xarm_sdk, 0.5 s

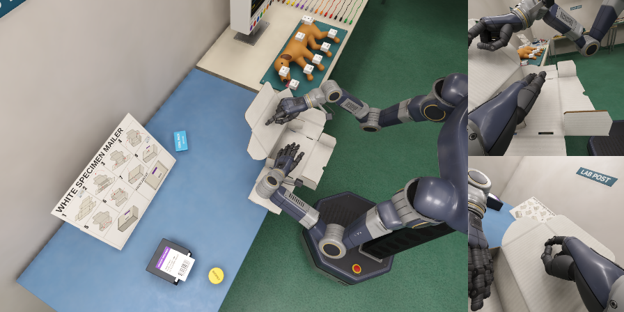R 577 -5 948, 37 34 -86, 65 57 50, 0, tips 33 78 95, 29 108 122, 5 40 64, -10 38 58, -22 37 55. L 436 97 832, -38 -38 -84, -31 91 -27, 30, tips 55 -104 74, 27 -143 97, 4 -154 102, -18 -145 97, -40 -123 85. Base. Camera 407 691 1923, 23 -42 -88, -88 -48 0
right.set_servo_cartesian([577.3, -5.5, 948.2, 149.8, -0.5, 131.7])
right.set_gripper_position(0)
right.move_thumb(32.8, 77.6, 94.5)
right.move_index(29.4, 108.0, 121.6)
right.move_middle(5.2, 40.0, 64.1)
right.move_ring(-10.1, 37.6, 58.4)
right.move_little(-22.0, 37.3, 54.8)
left.set_servo_cartesian([436.4, 97.4, 832.2, -162.0, -27.9, -169.8])
left.set_gripper_position(261)
left.move_thumb(55.2, -103.9, 74.1)
left.move_index(26.8, -143.0, 96.7)
left.move_middle(4.5, -153.7, 101.6)
left.move_ring(-17.7, -144.8, 97.5)
left.move_little(-39.9, -122.7, 85.1)
base.move(0.0, 0.0, 0.0)

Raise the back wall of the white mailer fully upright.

right.set_servo_cartesian([583.8, -5.8, 945.3, 150.8, -0.2, 131.2])
right.move_thumb(32.9, 77.3, 94.4)
right.move_index(28.3, 109.6, 121.1)
right.move_middle(5.2, 40.0, 64.0)
right.move_ring(-10.2, 38.2, 58.7)
right.move_little(-21.7, 37.3, 54.9)
left.set_servo_cartesian([431.2, 97.2, 820.3, -162.6, -32.4, -169.2])
left.set_gripper_position(259)
left.move_thumb(55.3, -103.8, 74.1)
left.move_index(26.7, -143.1, 96.6)
left.move_ring(-17.9, -144.4, 97.7)
left.move_little(-40.1, -120.8, 87.4)
